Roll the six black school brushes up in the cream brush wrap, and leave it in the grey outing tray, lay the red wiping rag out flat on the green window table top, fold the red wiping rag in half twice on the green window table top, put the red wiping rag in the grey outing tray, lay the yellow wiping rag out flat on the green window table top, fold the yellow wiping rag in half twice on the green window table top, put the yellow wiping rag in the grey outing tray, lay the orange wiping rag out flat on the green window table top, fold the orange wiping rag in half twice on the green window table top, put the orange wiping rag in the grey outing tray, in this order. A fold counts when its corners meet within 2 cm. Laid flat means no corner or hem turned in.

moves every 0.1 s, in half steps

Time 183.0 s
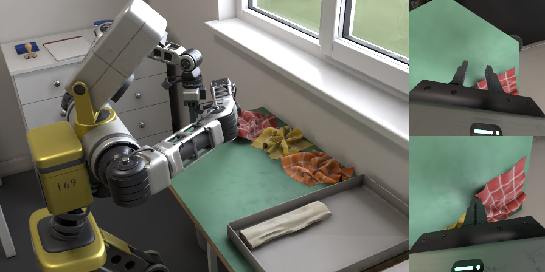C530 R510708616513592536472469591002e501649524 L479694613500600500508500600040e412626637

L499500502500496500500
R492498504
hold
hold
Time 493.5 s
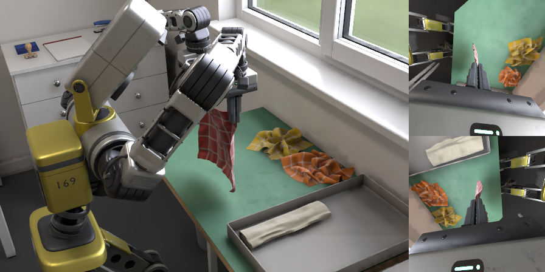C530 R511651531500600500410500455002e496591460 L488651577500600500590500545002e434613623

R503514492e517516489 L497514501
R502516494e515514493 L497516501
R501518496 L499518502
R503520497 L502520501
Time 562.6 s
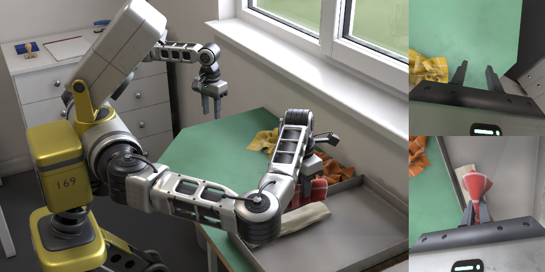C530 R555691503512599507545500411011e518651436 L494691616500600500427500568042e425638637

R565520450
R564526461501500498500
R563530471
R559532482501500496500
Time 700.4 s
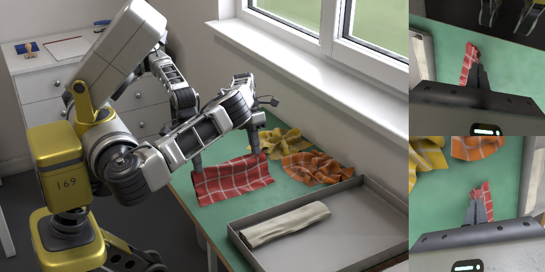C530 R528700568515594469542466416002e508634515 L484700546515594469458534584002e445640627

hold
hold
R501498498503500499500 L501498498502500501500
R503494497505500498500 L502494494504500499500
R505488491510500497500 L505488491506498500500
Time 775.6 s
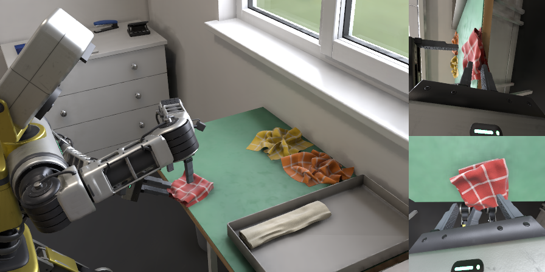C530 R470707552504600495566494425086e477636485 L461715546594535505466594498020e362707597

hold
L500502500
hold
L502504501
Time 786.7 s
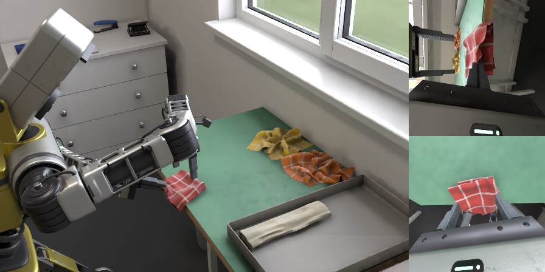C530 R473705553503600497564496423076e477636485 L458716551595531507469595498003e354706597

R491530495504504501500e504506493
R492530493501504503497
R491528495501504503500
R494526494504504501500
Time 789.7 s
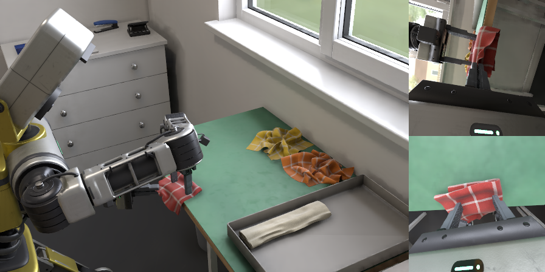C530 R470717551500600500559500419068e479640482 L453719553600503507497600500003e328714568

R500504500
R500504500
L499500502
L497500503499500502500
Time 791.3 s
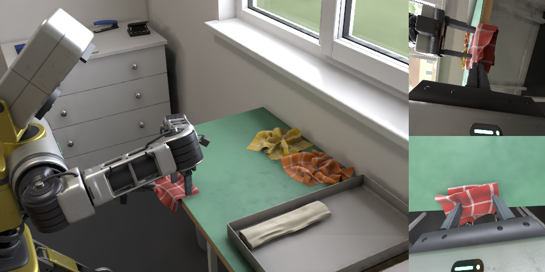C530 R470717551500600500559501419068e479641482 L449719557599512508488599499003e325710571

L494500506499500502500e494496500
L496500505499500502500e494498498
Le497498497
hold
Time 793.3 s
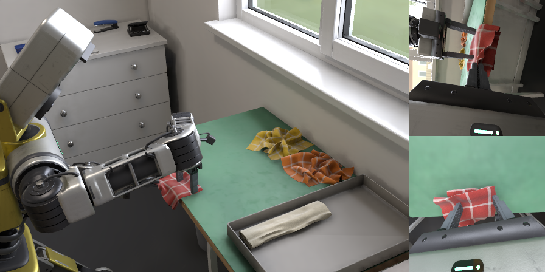C530 R475717553500600500559500419068e479642483 L453717558598520508480598499003e331710580

R514502507 L515492501
R514502507 L515494501499502504500
R514502507 L516496501499502504500
R514502507 L516496501501500504500
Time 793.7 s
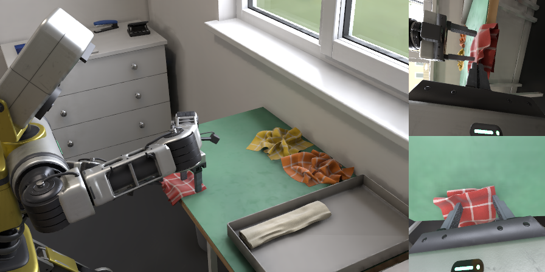C530 R478717554500600500559501419068e478643485 L456715558597523507477597498003e336711583

R513500506 L515496501501500504500
R511500506 L513496500499500504500
R511502506 L510498501498500506500
R509502503 L510498501
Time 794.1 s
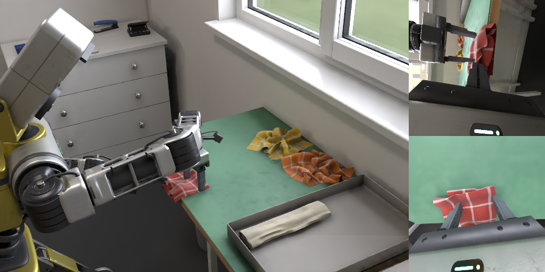C530 R480717556500600500559500419068e478644486 L458715558596526507474596498003e341711585

R508500503 L508498501501500504500
hold
R502502501
hold
hold
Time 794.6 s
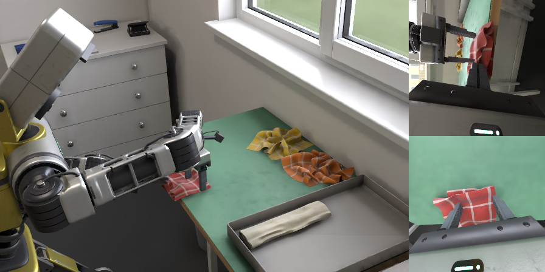C530 R481717556500600500559500419068e478644486 L459714558596528507472596498003e343711586

L502496501500500500510
L504490501500500500521
L504488501
L504488501500500500512
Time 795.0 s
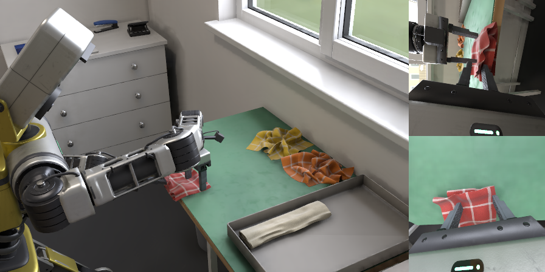C530 R481717556500600500559500419068e478644486 L460712559596528507472596498035e344711587

L504486499
L504486499
L498492499
L492498499
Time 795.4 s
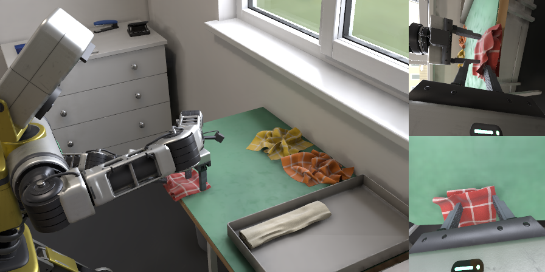C530 R481717556500600500559500419068e478644486 L460710559596528507472596498036e345711587

L486502497e488494504
L482502496500500500503
L479502495
L479502495
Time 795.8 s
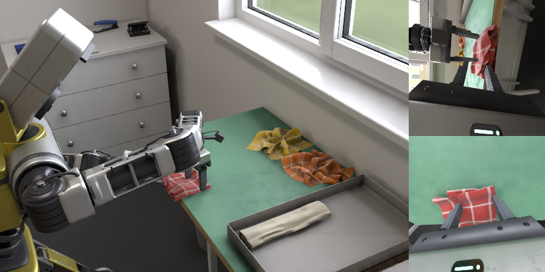C530 R481717556500600500559500419068e478644486 L456711558596528507472596498039e342710587

L479500495
L479500495
L479502495
R500500500498500499503 L480502495
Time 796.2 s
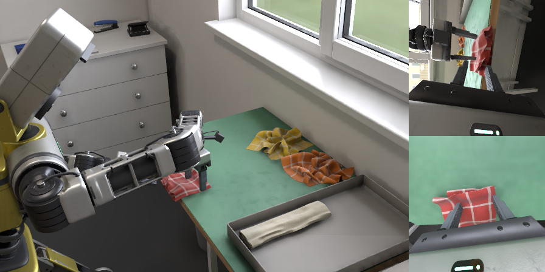C530 R481717556500600500559500419068e478644486 L451711556596528507472596498039e337709586

R500494500 L484502497
R498486499500500500503 L488502498
R496476499
R494470498500500500504 L498500499
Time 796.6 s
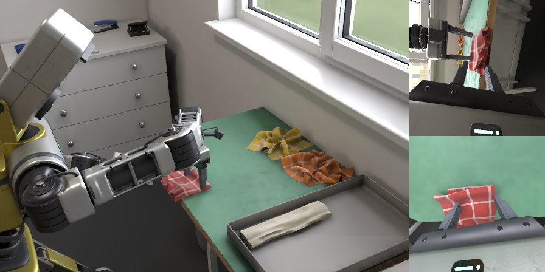C530 R480714555500600500559500419078e478642485 L449711556596528507472596498039e334708586

R494468498
R496468499500500500503
R496468499
R494472498500500500504
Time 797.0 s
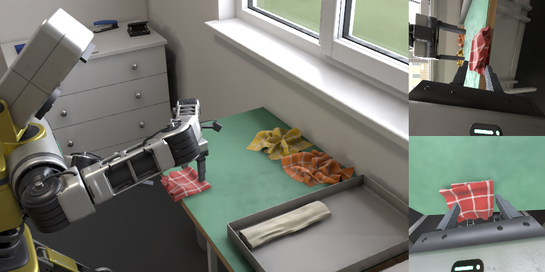C530 R479707555500600500559500419085e478639484 L449711556596528507472596498039e334708586

R496474499
R496480499
hold
hold
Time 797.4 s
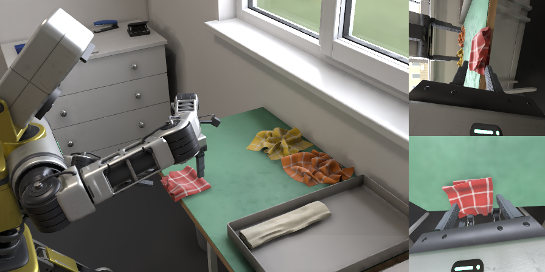C530 R478704555500600500559500419085e478636484 L449711556596528507472596498039e334708586

hold
R500506500500500500496 L499502497500498500500
R497512501500500500493 L498504495500496500503
R496518501500502500500 L496506492500496500500
R496522501500502500496 L496508492501496498500
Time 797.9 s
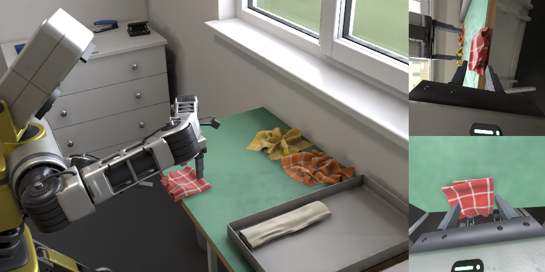C530 R478706555500600500559500419078e478637484 L449712555596528509472596497042e333709583

R493526502 L497510490501494498500
R493526502500502500497 L498510489501494498500e496512475
R493526502 L496510488501494498500
R495526502500502500500 L495510490501494498500
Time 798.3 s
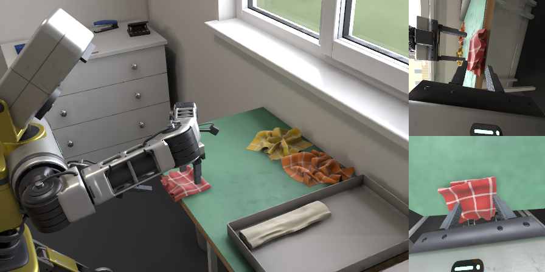C530 R477711555500600500558500418071e478640485 L448714553596526513474597497042e332712577

R496518501 L498506493498496499500e502504494
Le514496522
R500500500500500500496 Le517494531
R498508499 L497504497500498500500
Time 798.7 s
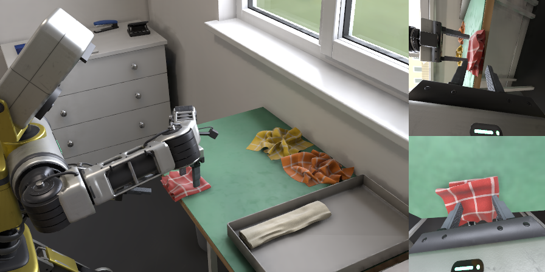C530 R476714555500600500557500418067e478641485 L448714552595526515474597496042e334712579

R497514501500502500500 L496506492501494498500
R497514501 L498506493e504504495
Le521494531
L500500500e531486551
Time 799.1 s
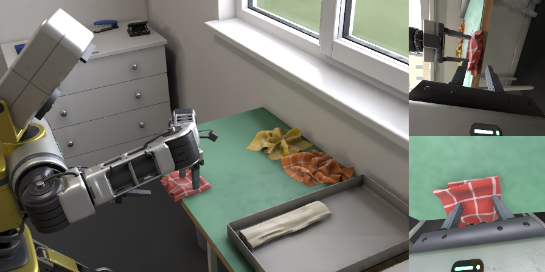C530 R476716556500600500556500417067e477642486 L447715551595525517475597495042e335712580

Le536484550
Le536484548
R500500500500500500497 Le535484541
R498504499 L499504497500498500500
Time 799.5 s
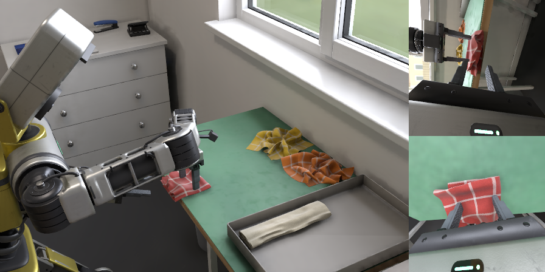C530 R476716556500600500556500417066e477642486 L447715551595525517475597495042e342709590

R498510499 L498506493500496500500
R498510499500498500500 L497506490500496500500
R500504500500496500500 L498506493500496500500
R500502500500492500500
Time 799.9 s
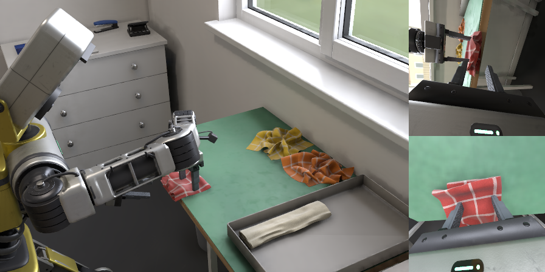C530 R476717556500600500558500418064e478643486 L447717549595525520476597495042e343710588

R500502500500490500500
R500500500500486500500 L500500500
R500502500500482500500
R500502500500478500500
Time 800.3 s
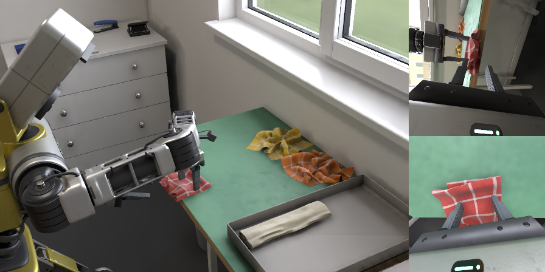C530 R476717556500600500566500425064e478643486 L447717549595525520476597494042e343711587

R500500500500474500500
R500500500500472500500
R500502500500470500500
R500502500500470500500
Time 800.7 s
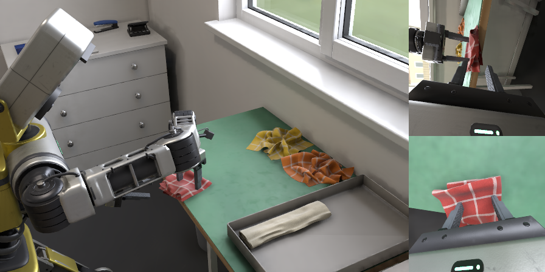C530 R475717556500600500579500439064e478644486 L447717549595525520476597494042e343711587

R502500501500468500500
R502502501498468499500
R500502500498466499500
R500500500500466500500
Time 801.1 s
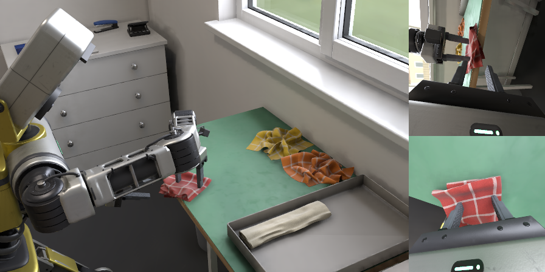C530 R476717556500600500592500460064e478645486 L447717549595525520476597494042e343711587

R500502500500466500500
R500502500500466500500
R500500500500468500500
R500502500500470500500
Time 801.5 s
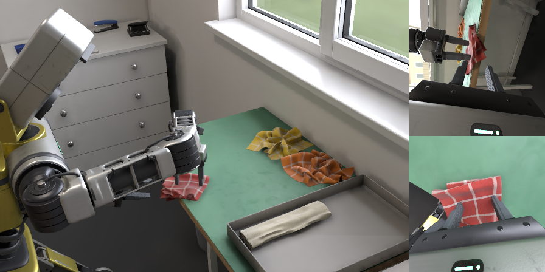C530 R476717556500600500599500484064e478645486 L447717549595525520476597494042e343711587

R500502500500470500500
R500500500500470500500
R502500501500474500500
R502502501500476500500
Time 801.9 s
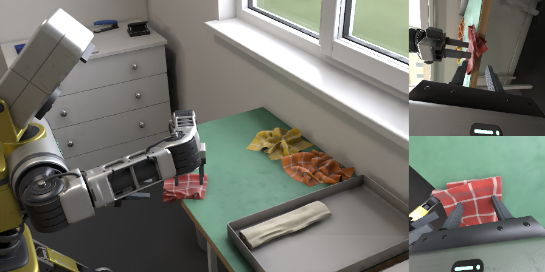C530 R476717556500600500600500505064e478646485 L447717549595525520476597494042e343711587

R500502500500480500500
R500500500500482500500
R500500500500486500500
R502502501500490500500
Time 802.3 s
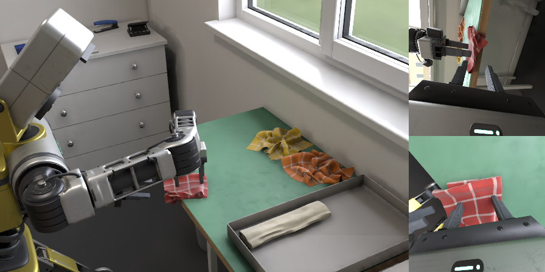C530 R476717556500600500598500518064e478646485 L447717549595525520476597494042e343711587

R500502500500494500500
hold
hold
hold
L506500500
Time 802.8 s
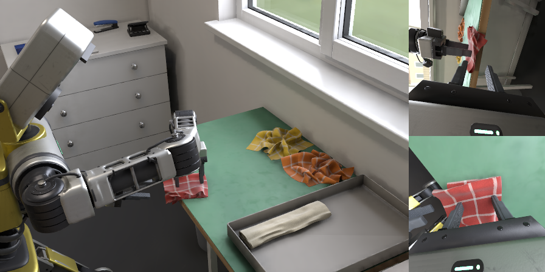C530 R476717556500600500598500521064e478646485 L447717549595525520476597494042e343711587

L512502502
L518502502
L521502501
L523502501
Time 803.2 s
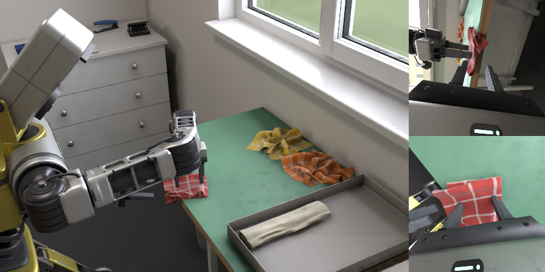C530 R476717556500600500598500521064e478646485 L450717550595525520476597494042e345712587

L525502502
L527502503
L527504501
L525502500
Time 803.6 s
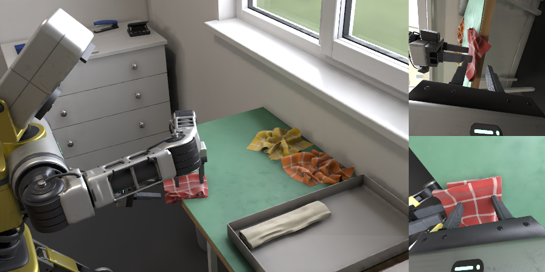C530 R476717556500600500598500521064e478646485 L456718550595525520476597494042e350714585

L523502501
L518502502
L515502501
L508502501
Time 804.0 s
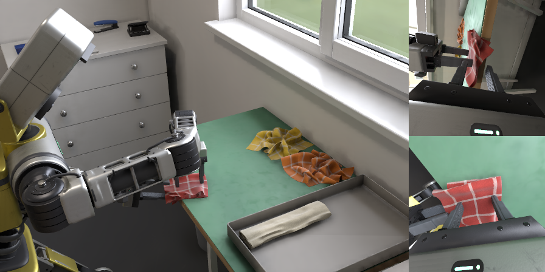C530 R476717556500600500598500521064e478646485 L460718550595525520476597494042e353715585

hold
hold
hold
L500498500500500500490
L500498500500500500480
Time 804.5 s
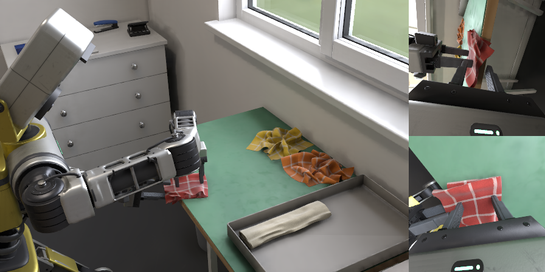C530 R476717556500600500598500521064e478646485 L460718550595525520476597494032e353715585

hold
L500500500501500498490
hold
hold
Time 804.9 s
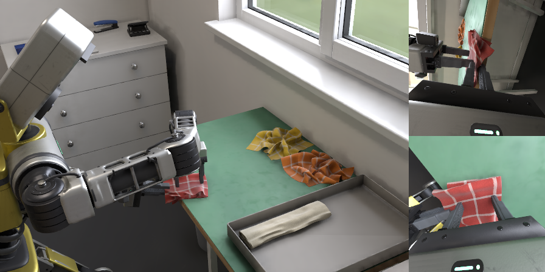C530 R476717556500600500598500521064e478646485 L460718550595524520477597495012e353715584

hold
L500500500499500502494
L500500500499500502494
L500500500500500500500
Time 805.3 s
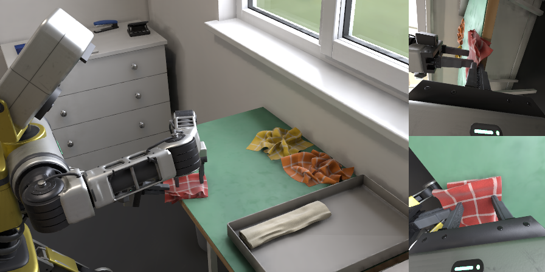C530 R476717556500600500598500521064e478646485 L460718550595525520476597494004e353715585

hold
hold
hold
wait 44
R503496499501498498497
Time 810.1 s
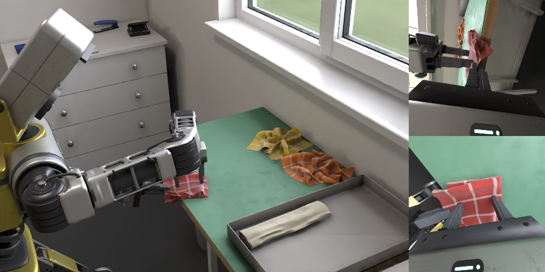C530 R476717556500600500598500521064e478646485 L460718550595524520476597495004e353715584

R506486496501496496500
R508476490504496495497
R510472484503496497500
R513472479503496497500
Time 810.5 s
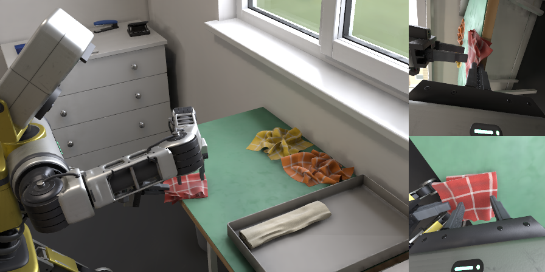C530 R478713553502600502597497524058e480643482 L460718550595525520476597495004e353715584

R515474474503494497500e511472468
R517474468503494497500e512470460
R517476462503496497500e514478454
R519478456503496497497
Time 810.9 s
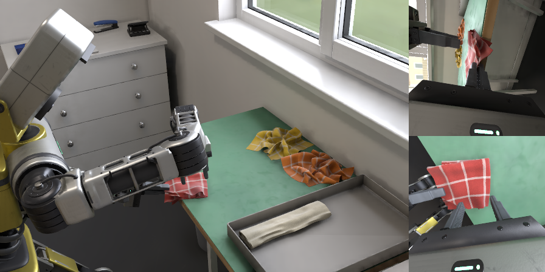C530 R481707546505600505596494527058e482638474 L460718550595525520476597495004e353715585

R519480451502496494500
R518482447501496496496 L500498500499500502500
R517486444503496497500 L500496500499500504500
R517488443503496497500 L504492501499500508500
